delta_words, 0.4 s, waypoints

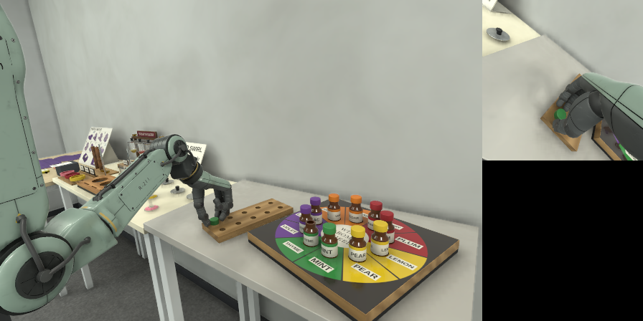R -111 346 720, 0 100 0, 69 0 72, 29, tips 19 31 149, 31 79 150, 8 79 150, -13 49 79. Base. Camera 384, -2 24 97, 100 8 0

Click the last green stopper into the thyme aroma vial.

R down 2 tipaway 0 close 15t500507500i500490500m500492500r500500499 B500500500
